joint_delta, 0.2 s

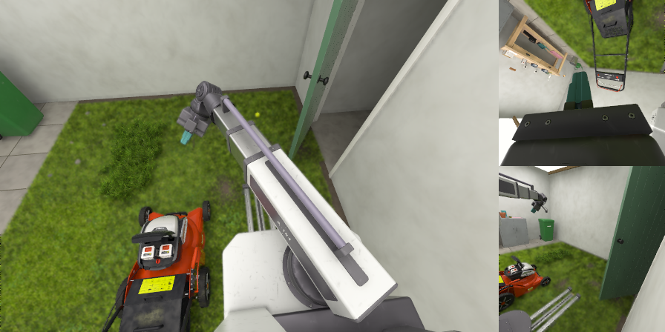R joints -24 84 84 42 -93 44, 506 341 1247, -33 58 -74, -40 -80 -45, 0. Torso joints 913. Base. Camera 24 162 1780, 54 -6 -84, -11 -99 0

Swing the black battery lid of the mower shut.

R456516516549495566501
